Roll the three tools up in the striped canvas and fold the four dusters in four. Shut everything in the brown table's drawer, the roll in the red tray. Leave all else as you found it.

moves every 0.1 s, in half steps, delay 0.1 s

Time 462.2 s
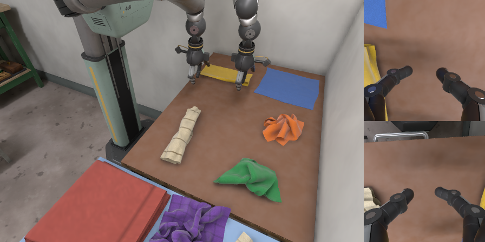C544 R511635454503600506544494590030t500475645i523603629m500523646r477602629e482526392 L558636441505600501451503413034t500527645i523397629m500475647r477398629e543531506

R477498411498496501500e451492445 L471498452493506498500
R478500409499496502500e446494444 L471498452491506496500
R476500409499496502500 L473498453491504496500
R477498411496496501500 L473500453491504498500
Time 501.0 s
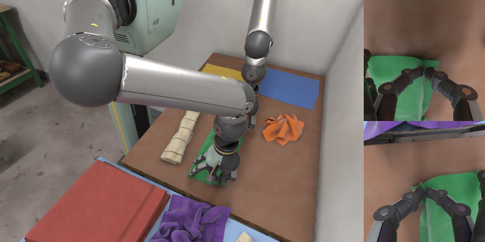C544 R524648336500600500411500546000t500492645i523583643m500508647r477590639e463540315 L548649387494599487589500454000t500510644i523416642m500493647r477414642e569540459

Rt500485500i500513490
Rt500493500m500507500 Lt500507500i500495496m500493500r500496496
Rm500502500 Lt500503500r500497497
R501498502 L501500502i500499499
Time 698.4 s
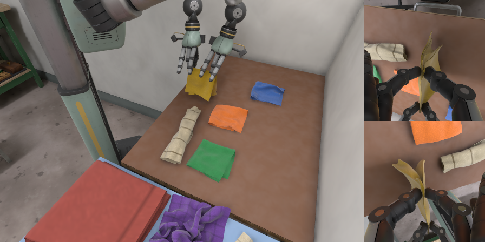C544 R528621443471594480456469416000t500488645i523587642m500506646r477578645e526517396 L506622453499594466544531584001t500507645i523416643m500489646r477422645e489543548

L493502496
hold
R499498502 L496500501
hold
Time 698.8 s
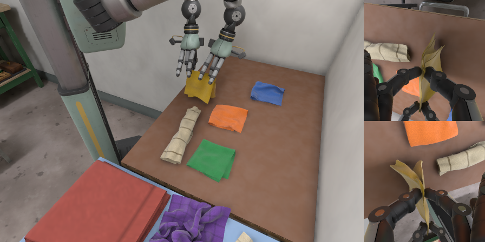C544 R527623441471593479457467416000t500488645i523587642m500506646r477578645e526517396 L505623451499593464543533584001t500507645i523416643m500489646r477422645e489545547

hold
hold
hold
hold
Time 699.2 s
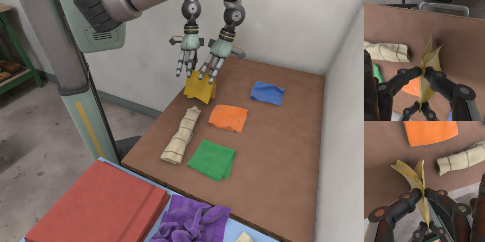C544 R527623441471593478457467416000t500488645i523587642m500506646r477578645e526517396 L505624451499593464543533584001t500507645i523416643m500489646r477422645e489545547

hold
hold
hold
hold
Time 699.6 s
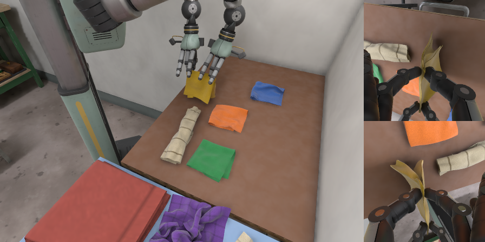C544 R527623441471593478457467416000t500488645i523587642m500506646r477578645e526517396 L505624451499593464543533584001t500507645i523416643m500489646r477422645e489545547

hold
hold
hold
hold
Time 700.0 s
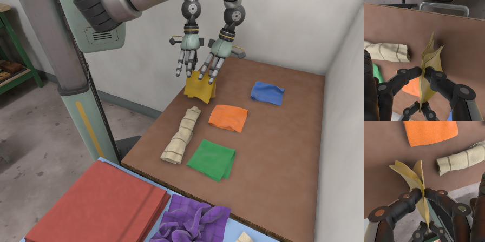C544 R527623441471593478457467416000t500488645i523587642m500506646r477578645e526517396 L505624451499593464543533584001t500507645i523416643m500489646r477422645e489545547

hold
hold
R500506506 L500508506498502501500
R504516514498500501500 L503516512
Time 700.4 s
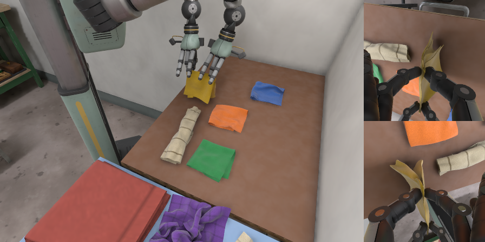C544 R527623441471593478457467416000t500488645i523587642m500506646r477578645e526517396 L505624451499593464543533584001t500507645i523416643m500489646r477422645e489545547

R508524523494500502500 L507524521497500503500
R512528530494500502500 L514530529495500503500
R513526536496500501500 L515528535494502502500
R514520538496500501500 L516520539496502501500
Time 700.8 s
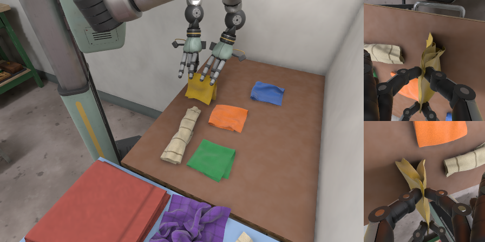C544 R530629446470592475458464417000t500488645i523587642m500506646r477578645e527521404 L508630456497592461543536583001t500507645i523416643m500489646r477422645e487549551

R516514537 L516514537496500501500
R518514539498500501500 L516516539
R516518537 L516518537498500501500
R515522535 L515520535
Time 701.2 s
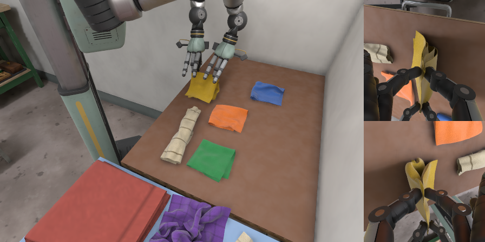C544 R534632454468591473458461418000t500488645i523587642m500506646r477578645e527525416 L512633464496591459543539582001t500507645i523416643m500489646r477422645e484552558

R515526533 L515526535
R514528531 L514530531502500499500
R513530528501500498500 L514532529
R513532526 L511530528
